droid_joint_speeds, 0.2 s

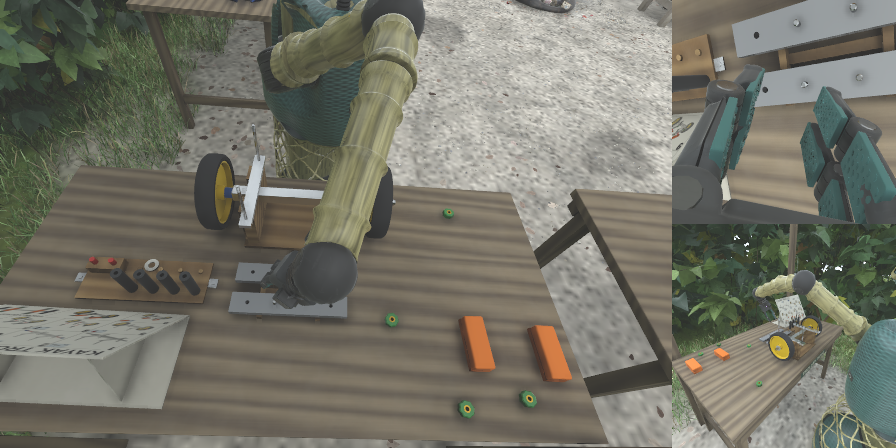R joints 128 -10 -47 78 19 -84 18, 738 -500 177, -43 -15 -89, 75 50 -44, 41. Torso joints 445. Base. Camera 999 -568 768, -48 32 -82, 47 88 8

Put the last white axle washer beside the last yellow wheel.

[0.00, 0.00, 0.00, 0.00, 0.00, 0.00, 0.00, 0.64, 0.000, 0.000, 0.000, -0.58]
